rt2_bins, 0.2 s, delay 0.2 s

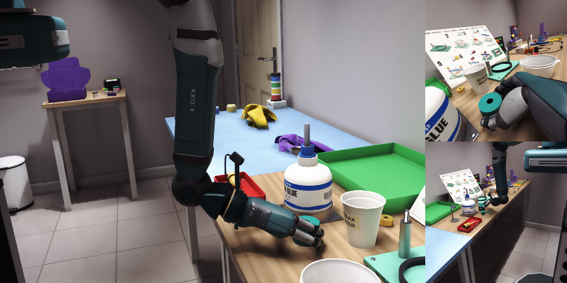R 563 -169 25, 77 28 -57, 34 -94 0, 48, tips 15 11 125, 21 73 126, 4 73 126. Base. Camera 266 -808 414, 19 94 -28, 97 -21 -7

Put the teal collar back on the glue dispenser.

0 128 128 128 128 128 128 175 129 139 126 128 122 127 128 124 126 128 128 128
